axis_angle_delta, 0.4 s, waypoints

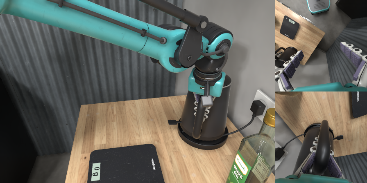R 730 -540 141, 20 3 -98, -18 98 -1, 2. L 612 -59 475, 0 0 -100, 0 100 0, 116. Camera 250 -678 531, 65 53 -54, 61 -79 -3

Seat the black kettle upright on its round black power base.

right position: 0.1 8.3 2.3; rotation: 0.11 -0.48 -0.87 8.3; gripper: 0.0
left position: -0.2 0.2 0.1; rotation: -0.61 -0.79 -0.01 0.2
